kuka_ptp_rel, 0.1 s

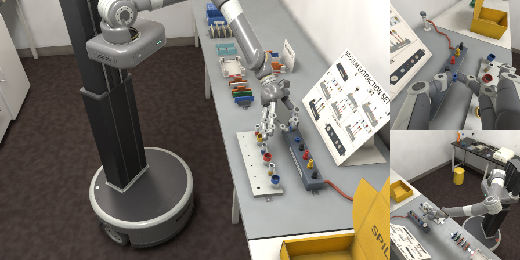R joints -66 82 -58 98 73 4 101, 751 100 130, 70 -40 -59, -49 -87 2, 7, tips 0 -17 175, 30 107 171, 0 13 177, -30 98 175. Torso joints 908. Base. Camera 1005 -917 1006, -42 62 -67, 84 54 -3

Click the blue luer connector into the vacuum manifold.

PTP_REL {A1 -1.29, A2 3.85, A3 -3.39, A4 -1.90, A5 -1.95, A6 4.66, A7 3.93}
GRIP(0.0)
SET_torso({t1 0.9})
